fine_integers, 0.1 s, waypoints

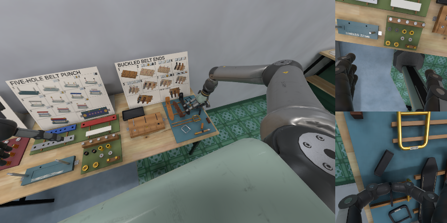R 531 -436 19, 1 21 -98, 9 97 21, 0, tips 0 -10 130, 23 102 130, 0 8 132, -23 102 129. L 399 338 347, 0 0 -100, 0 -100 0, 126, tips 0 76 145, 23 -74 147, 0 -74 147, -23 -74 147. Base. Head -22 54. Camera 122 -28 708, 54 -22 -81, -37 -93 0
53122,-43579,1912,1366,31167,3261,37,0,-1037,12981,2303,10229,12953,0,770,13183,-2303,10249,12922,39936,33797,34696,-31407,1,42,12610,0,7574,14486,2303,-7403,14656,0,-7403,14656,-2303,-7403,14656,0,0,0,-3836,9427

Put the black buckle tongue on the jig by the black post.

53127,-43596,1919,1226,31176,3263,0,0,-637,12581,2303,9263,13712,0,-30,12483,-2303,9551,13511,39945,33821,34684,-31409,0,29,12610,0,7574,14486,2303,-7403,14656,0,-7403,14656,-2303,-7403,14656,45,5,-2,-3813,9440
